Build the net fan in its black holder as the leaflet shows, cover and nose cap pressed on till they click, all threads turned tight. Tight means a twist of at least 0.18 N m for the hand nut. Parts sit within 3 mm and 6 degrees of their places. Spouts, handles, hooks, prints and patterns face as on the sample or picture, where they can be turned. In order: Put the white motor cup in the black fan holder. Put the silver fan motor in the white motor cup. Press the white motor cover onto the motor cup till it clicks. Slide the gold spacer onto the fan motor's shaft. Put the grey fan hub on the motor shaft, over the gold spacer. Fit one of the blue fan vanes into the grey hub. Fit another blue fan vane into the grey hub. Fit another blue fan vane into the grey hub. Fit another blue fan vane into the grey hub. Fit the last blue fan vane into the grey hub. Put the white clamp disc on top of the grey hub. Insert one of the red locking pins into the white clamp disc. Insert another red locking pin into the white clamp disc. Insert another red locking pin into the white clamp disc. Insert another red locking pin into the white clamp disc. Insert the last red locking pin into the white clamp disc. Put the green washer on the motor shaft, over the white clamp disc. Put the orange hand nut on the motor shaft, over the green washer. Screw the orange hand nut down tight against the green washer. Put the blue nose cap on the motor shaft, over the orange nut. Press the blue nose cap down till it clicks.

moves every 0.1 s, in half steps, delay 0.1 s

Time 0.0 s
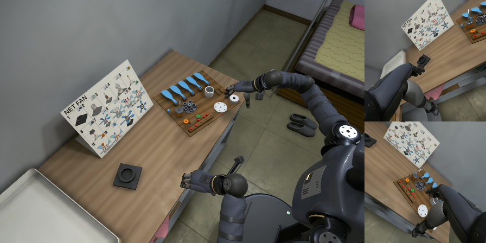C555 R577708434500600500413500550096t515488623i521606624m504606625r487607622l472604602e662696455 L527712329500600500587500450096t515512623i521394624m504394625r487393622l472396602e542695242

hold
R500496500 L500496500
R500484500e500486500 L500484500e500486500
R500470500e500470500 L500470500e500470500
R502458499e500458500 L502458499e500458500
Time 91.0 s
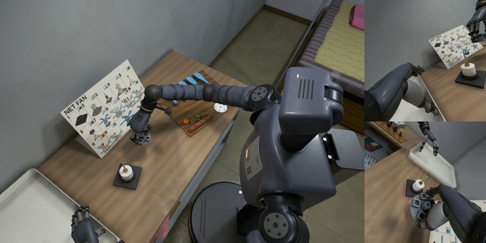C555 R463725391501600500441501420068t515510625i523599626m507585625r490543556l478542551e543706445 L426732302490582556560550437096t515512623i521394624m504394625r488393622l472396602e519700237

R449470409499476503500
R449474409499478503500
R450480411500480500500
R456492422500486500500
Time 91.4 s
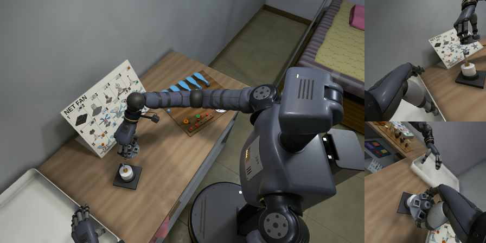C555 R452719371500600500455500411068t515510625i523599626m507585625r490543556l478542551e526701431 L426732302490582556560550437096t515512623i521394624m504394625r488393622l472396602e519700237

R466504437
R479518461499498503500
R492526484
R499522498
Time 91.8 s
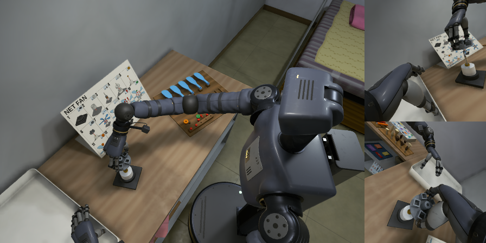C555 R445721360500600500460500408068t515510625i523599626m507585625r490543556l478542551e518697418 L426732302490582556560550438096t515512623i521394624m504394625r487393622l472396602e519700237

hold
hold
hold
Rt502516498m498491499
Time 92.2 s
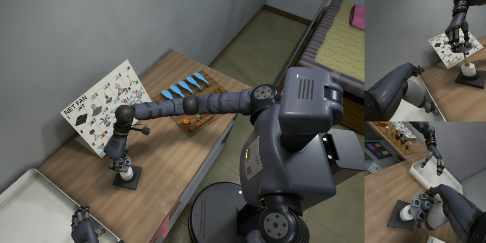C555 R445723360500600500460500408068t515510625i523599626m507585625r490543556l478542551e519699418 L426732302490582556560550438096t515512623i521394624m504394625r487393622l472396602e519700237

hold
hold
R503502501499500498500
R504504503500500496500
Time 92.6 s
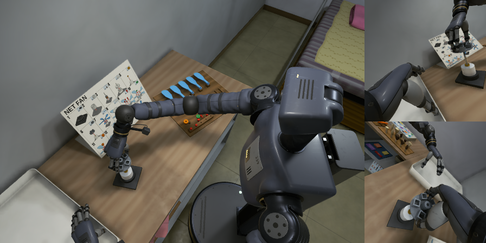C555 R445723360500600500460500408068t516510624i523600626m506585625r490543556l478542551e519699418 L426732302490582556560550438096t515512623i521394624m504394625r487393622l472396602e519700237

R505506504500500496500
R504506503
R504508503499500498500
R503506501
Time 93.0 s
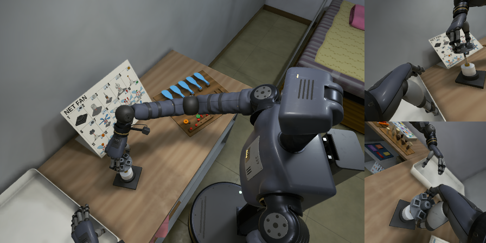C555 R446724360502600500460501408068t516510624i523600626m506585625r490543556l478542551e519699418 L426732302490582556560550438096t515512623i521394624m504394625r487393622l472396602e519700237

R500506500
R500506500
R500508500
R500508500
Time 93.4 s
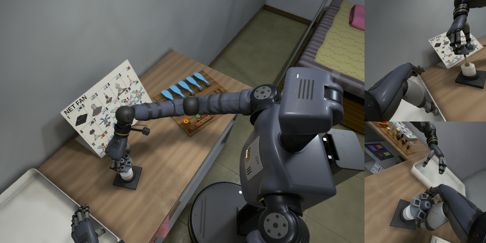C555 R447726360503600499460501408068t516510624i523600626m506585625r490543556l478542551e519700418 L426732302490582556560550438096t515512623i521394624m504394625r487393622l472396602e519700237

hold
Rt500516499m499492499
hold
hold
